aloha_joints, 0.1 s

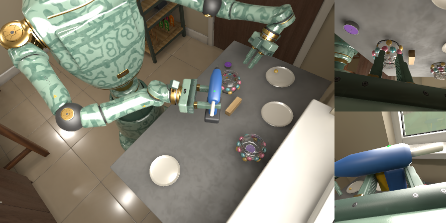R joints 72 6 -94 84 -22 -45 -65, 568 176 1037, 73 69 0, 69 -73 0, 50. L joints 38 48 -4 59 131 -140 -60, 451 466 893, -5 -59 -81, 98 -18 7, 24. Torso joints 341. Base. Camera 852 -113 1625, -50 19 -84, 57 81 -16
[0.659, 0.832, -0.075, 1.028, 2.287, -2.451, -1.043, 0.22, 1.263, 0.099, -1.638, 1.472, -0.391, -0.784, -1.141, 0.46, 0.341, 0.000, 0.000, 0.000]

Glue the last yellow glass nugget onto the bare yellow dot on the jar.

[0.622, 0.825, 0.003, 1.181, 2.088, -2.425, -1.168, 0.40, 1.263, 0.099, -1.638, 1.473, -0.390, -0.785, -1.141, 0.44, 0.341, 0.000, 0.000, 0.000]
